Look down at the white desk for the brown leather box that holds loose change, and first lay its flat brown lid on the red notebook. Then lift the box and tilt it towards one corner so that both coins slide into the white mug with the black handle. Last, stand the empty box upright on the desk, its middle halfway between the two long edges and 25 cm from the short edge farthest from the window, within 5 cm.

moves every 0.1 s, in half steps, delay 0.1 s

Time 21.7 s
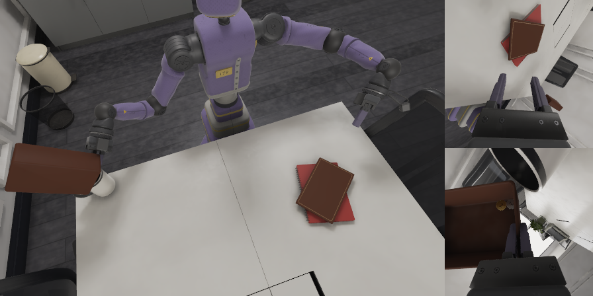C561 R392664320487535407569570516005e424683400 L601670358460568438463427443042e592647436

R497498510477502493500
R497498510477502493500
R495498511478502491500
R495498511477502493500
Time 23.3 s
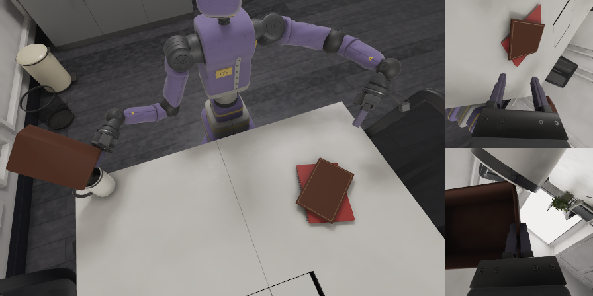C561 R390664324486499401579560488005e435690403 L601670358460568438463427443042e592647436

R540488491522492511500
R556484486531486515500
R570482481536482519500
R577484479539480522500
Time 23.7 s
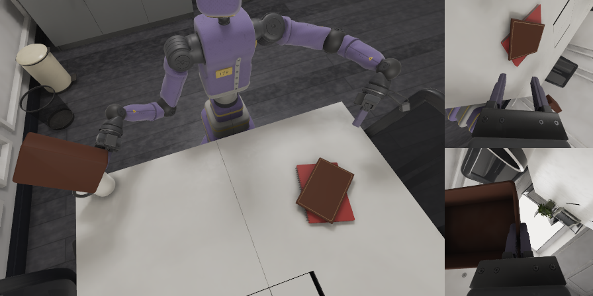C561 R400662321494519402574567508005e432688402 L601670358460568438463427443042e592647436

R580486478539476524500
R580488478538474526500
R578492477536472527500
R575496479531470528500
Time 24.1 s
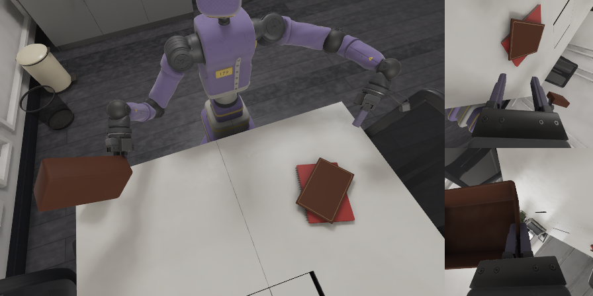C561 R418660315504549413557571542005e423680394 L601670358461568438463427443042e592647436

R573498480529468529500
R570500481527466529500
R568504483522464530500
R563506485521462529500
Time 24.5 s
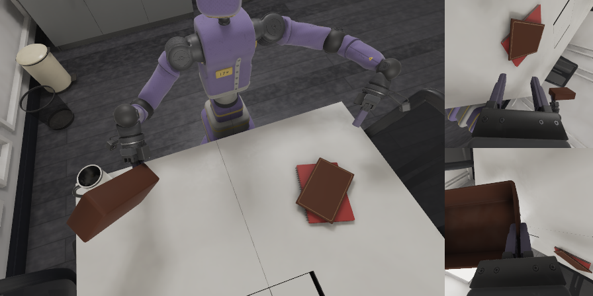C561 R434660310511570429527566570005e417668383 L601670358461568438463427443042e592647436

R558506488517460528500
R555506489512458529500
R551508490508456528500
R548510493507456525500
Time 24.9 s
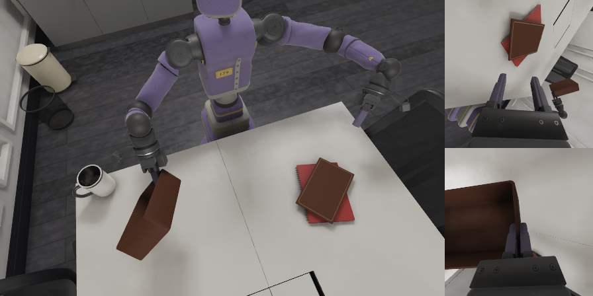C561 R447663307512582444488557581005e420659373 L601670358461568438463427443042e593647436

R545510495505454525500
R541510496503452524500
R537512496499452523500
R532512499496454522500
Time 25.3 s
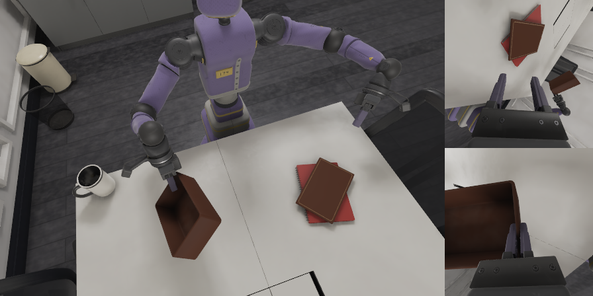C561 R456666305514587453454548574005e425656367 L601670358460568438463427443042e593647436

R529514500496454522500
R527514500494452519500
R525514499492452519500
R523516499490452518500
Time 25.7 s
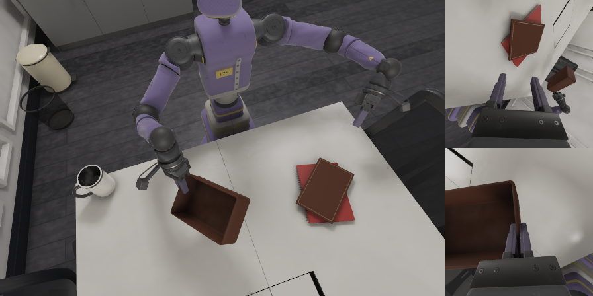C561 R464670304515589456419537546005e428655365 L601671358460568438463427443042e593647436

R523518499489454517500
R521520500487454517500
R521522500485452516500
R521524498481454515500
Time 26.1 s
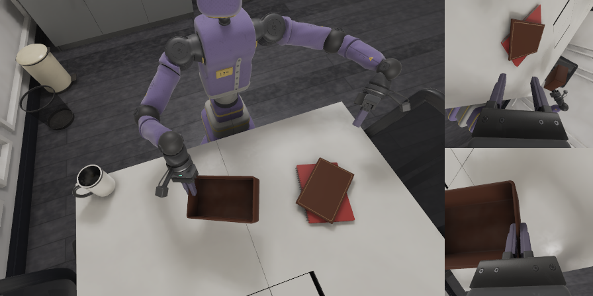C561 R469675303518588455404525509005e428656365 L601671358460568438463427443042e593647436

R522528496480456513500
R522534496480456513500
R522540496476456512500
R522548496474460509500
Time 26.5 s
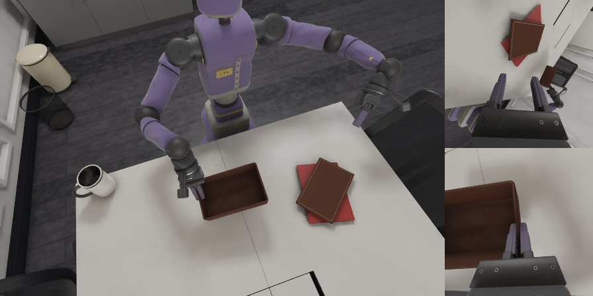C561 R474682302525583449405511472005e428659367 L601671358460568438463427443042e593647436

R520550497479468506500
R515550500484476506500
R508542500489486503500
R504530501496494499500
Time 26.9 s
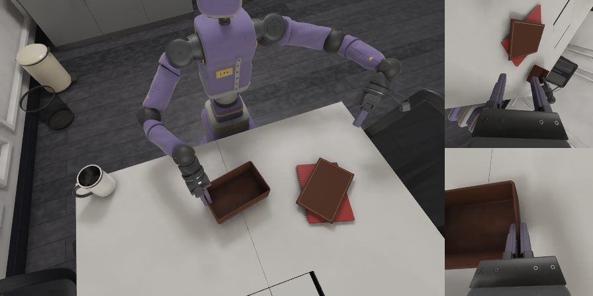C561 R478693301531577444413500451005e427663370 L601671358460568438463427443042e593647436

R499516504
R497506503501500498500
R497502503
hold
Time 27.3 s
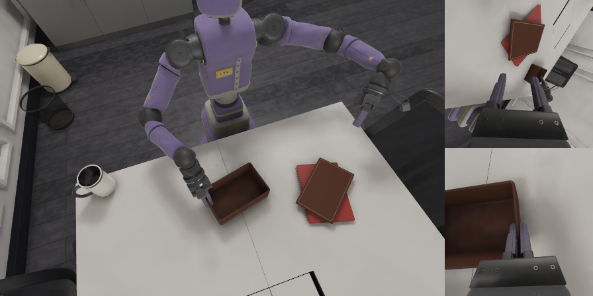C561 R479697301533576444414500449005e427665372 L601670358460568438463427443042e593647436

hold
R499500502500500500531
hold
hold
hold
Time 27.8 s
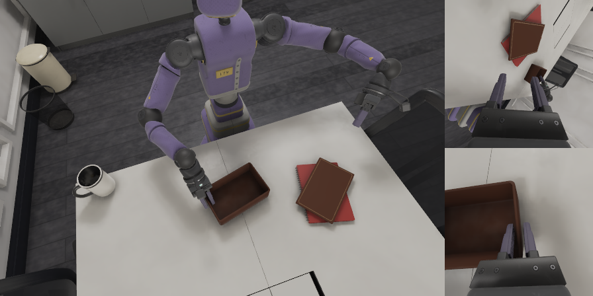C561 R479698301533576444414500449023e427665372 L601671358460568438463427443042e592647436

hold
hold
hold
R496490505
R493480510500500500504
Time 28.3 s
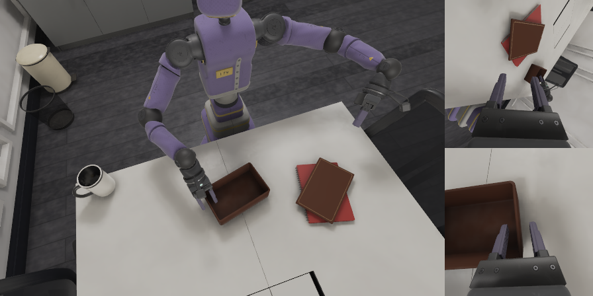C561 R479698301533576444414500449036e427665372 L601671358460568438463427443042e593647436

R489462517
R485446523500500500508
R481432530
R480422534501500498503
